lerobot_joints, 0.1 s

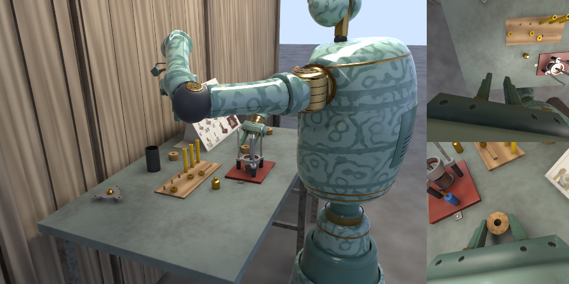R joints 68 43 -91 65 -65 60 -108, 526 -201 27, 3 70 -71, 100 -5 0, 45. L joints 96 65 -69 112 152 -140 -84, 419 333 333, 0 0 -100, -10 -100 0, 26. Torso joints 352. Base. Camera -323 1127 654, 58 -74 -36, -80 -60 -4
{"right_j1.pos": 67.8, "right_j2.pos": 42.6, "right_j3.pos": -91.5, "right_j4.pos": 65.2, "right_j5.pos": -64.9, "right_j6.pos": 60.0, "right_j7.pos": -107.6, "right_grip.pos": 41, "left_j1.pos": 96.3, "left_j2.pos": 65.3, "left_j3.pos": -69.3, "left_j4.pos": 111.6, "left_j5.pos": 152.1, "left_j6.pos": -140.3, "left_j7.pos": -83.8, "left_grip.pos": 24, "t1.pos": 352.3, "forward.pos": 0.0, "left.pos": 0.0, "turn_left.pos": 0.0}

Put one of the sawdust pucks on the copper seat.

{"right_j1.pos": 67.6, "right_j2.pos": 42.7, "right_j3.pos": -91.3, "right_j4.pos": 65.4, "right_j5.pos": -64.8, "right_j6.pos": 59.7, "right_j7.pos": -107.7, "right_grip.pos": 38, "left_j1.pos": 96.3, "left_j2.pos": 65.3, "left_j3.pos": -69.3, "left_j4.pos": 111.6, "left_j5.pos": 152.1, "left_j6.pos": -140.3, "left_j7.pos": -83.8, "left_grip.pos": 24, "t1.pos": 352.2, "forward.pos": 0.0, "left.pos": 0.0, "turn_left.pos": 0.0}
